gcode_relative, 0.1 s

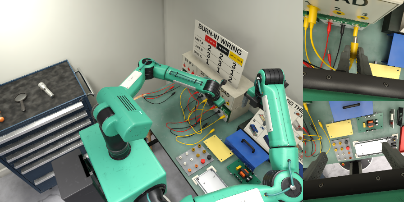R 644 -96 1216, 0 0 -100, 0 -100 0, 110. L 701 152 990, 40 1 -92, 1 -100 0, 14. Base. Camera 1 -417 2004, 29 60 -75, 86 -50 -7

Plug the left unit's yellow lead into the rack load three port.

T1 G91 G1 X0.0 Y-0.6 Z0.0
T2 G91 G1 X7.1 Y-0.6 Z-7.7 A0.0 B0.0 C0.0 S8.0
